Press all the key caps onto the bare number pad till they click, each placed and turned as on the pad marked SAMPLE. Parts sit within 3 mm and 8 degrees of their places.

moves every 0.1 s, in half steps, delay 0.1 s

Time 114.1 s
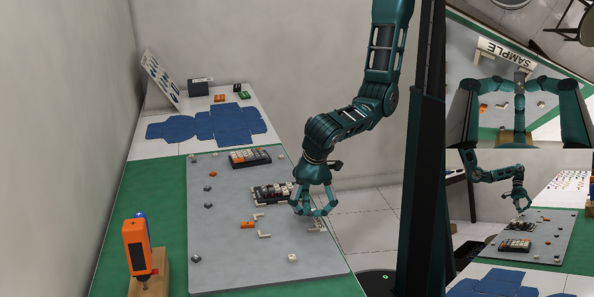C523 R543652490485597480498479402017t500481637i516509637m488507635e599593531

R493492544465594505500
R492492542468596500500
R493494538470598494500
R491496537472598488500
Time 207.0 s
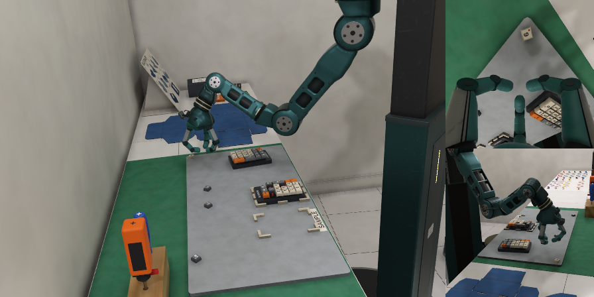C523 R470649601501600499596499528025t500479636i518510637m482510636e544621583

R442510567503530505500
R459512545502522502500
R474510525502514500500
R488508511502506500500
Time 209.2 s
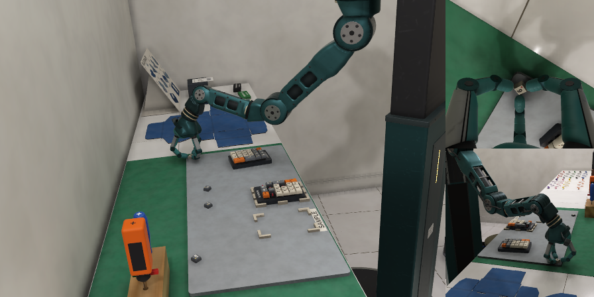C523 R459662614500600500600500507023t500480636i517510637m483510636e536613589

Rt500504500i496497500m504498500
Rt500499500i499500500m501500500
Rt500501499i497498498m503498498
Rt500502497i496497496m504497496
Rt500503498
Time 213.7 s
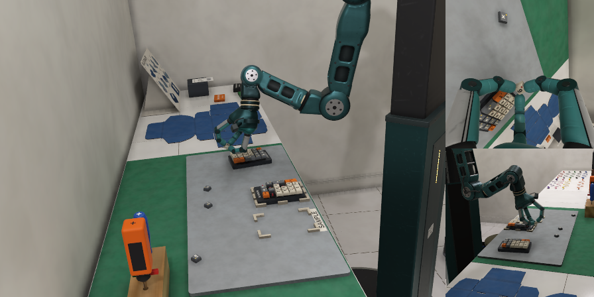C523 R494638576442579518451448570017t500483636i514508637m486508636e578606568

R540508461551406507500
R539508463552406503500
R537508465551404497500
R535510465551404493500
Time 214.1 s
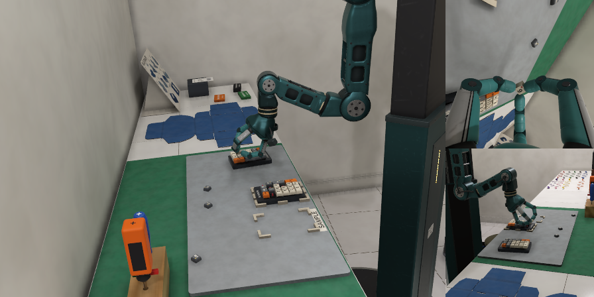C523 R502640568431572502428431503017t500483636i514508637m486508636e591607566

R533508464550406489500
R533508464549404485500
R532508462547404480500
R534508460548404476500t500506496m507496496
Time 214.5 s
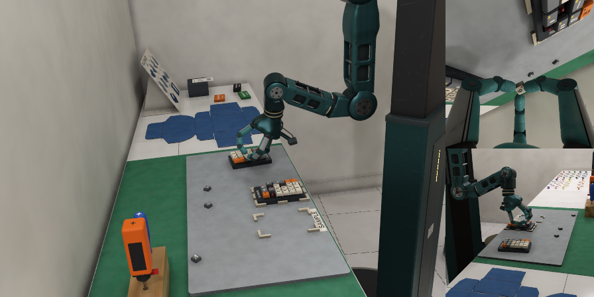C523 R510642560443581484445448434017t500483636i514508637m486508636e595607566

R534508458546406472500
R537510455545408470500
R543514450543408468500
R548514442541408465500
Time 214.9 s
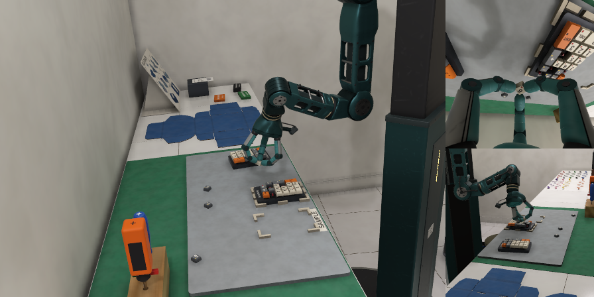C523 R518644551472595484496483402017t500483636i514508637m486508637e592607566

R551518438535416467500
R553520439526430473500
R543520452514450484500
R531516466505470493500
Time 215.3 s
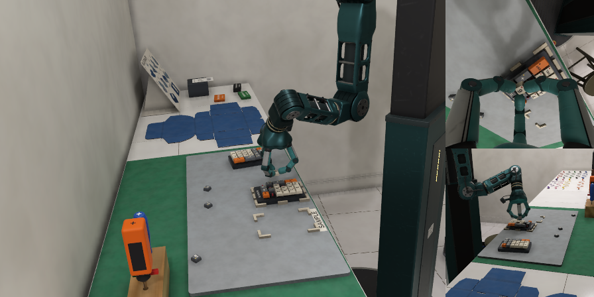C523 R529648539498600500549501413016t500483636i514508637m486508637e589607564

R516512484498486498500
R507506493
hold
R500502500
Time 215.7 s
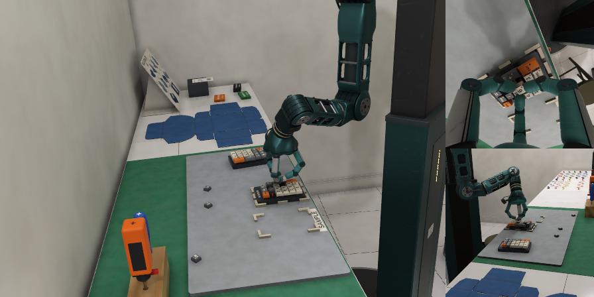C523 R533650536500600500557500418017t500483636i514508637m486508637e590607565

hold
R500500500
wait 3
R500510500
R498520500
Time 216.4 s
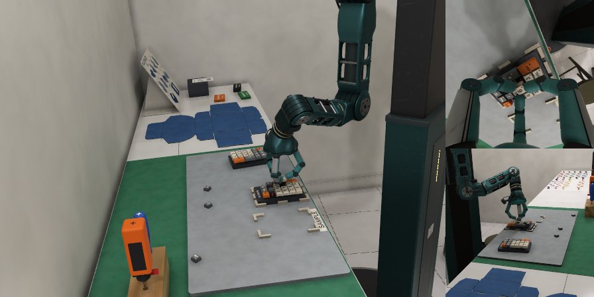C523 R532650536500600500557500418017t500483636i514508637m486508637e590607565

R500524500
R500518500
R500512500
R500506500t500505497i495497497m506497496
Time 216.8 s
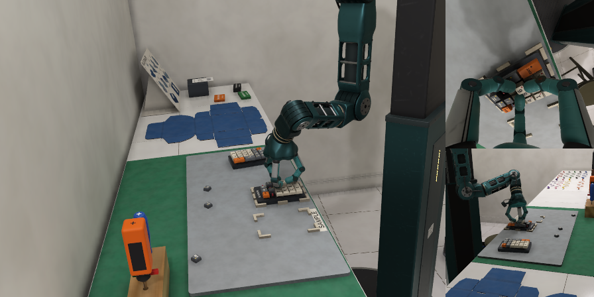C523 R532654536500600500557500418017t500483636i514508637m486508637e591607565

Rt500502499i498499499m502499499
R500502500502498500500t500499500i501500500m499500500
Rt500498500i501501500m499501500
R500500500500500500500t500497500i502501500m498501500
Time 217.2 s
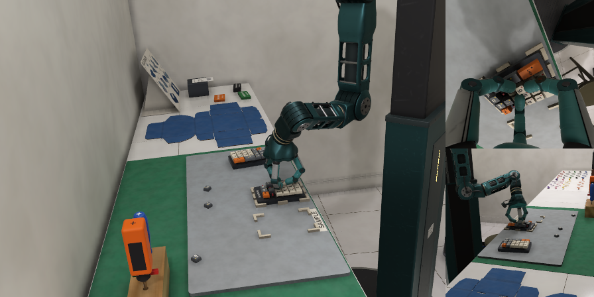C523 R532655536500600500557500418017t500483636i515508637m485508637e591607565

hold
Rt500499500i502501500
R502494500m499501500
R504488501
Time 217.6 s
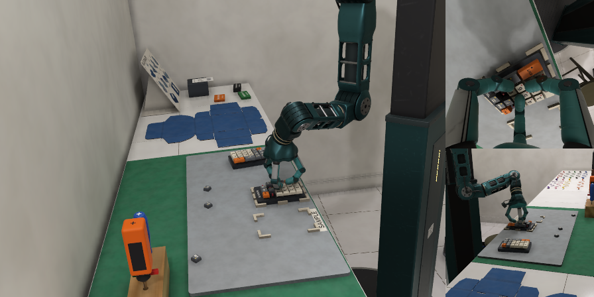C523 R532655536500600500557500418021t500481636i516509636m484509636e591607565

R502490500
hold
hold
hold
Rt500505500i496498500m504497500
